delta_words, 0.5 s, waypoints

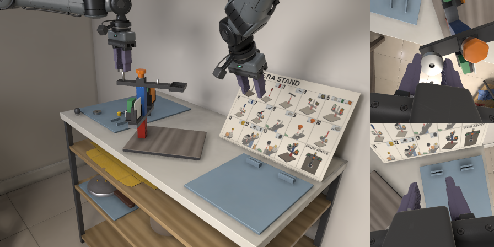R 206 234 811, 38 85 37, 69 0 -72, 43. L -213 229 1029, 0 100 1, 76 0 -65, 35. Base. Camera 511, 2 39 92, 100 -4 0

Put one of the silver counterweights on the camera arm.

R right 0 L down 16 close 35 B500500500
